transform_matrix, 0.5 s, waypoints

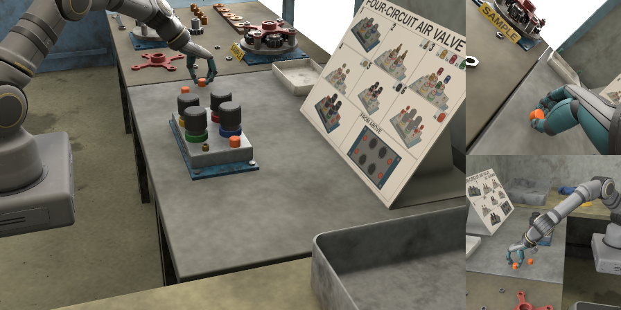R 533 338 18, -1 0 -100, 98 -18 -1, 15, tips 13 26 105, 20 54 106, 5 53 105. Base. Camera 253 -1029 562, 22 84 -49, 96 -27 -2
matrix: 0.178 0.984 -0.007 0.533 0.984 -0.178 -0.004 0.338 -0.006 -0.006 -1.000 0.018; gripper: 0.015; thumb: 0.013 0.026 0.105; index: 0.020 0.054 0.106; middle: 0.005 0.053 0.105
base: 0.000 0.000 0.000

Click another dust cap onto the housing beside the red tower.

matrix: 0.178 0.984 -0.007 0.531 0.984 -0.178 -0.004 0.320 -0.005 -0.006 -1.000 0.049; gripper: 0.000; thumb: 0.014 0.040 0.100; index: 0.019 0.048 0.104; middle: 0.005 0.047 0.103
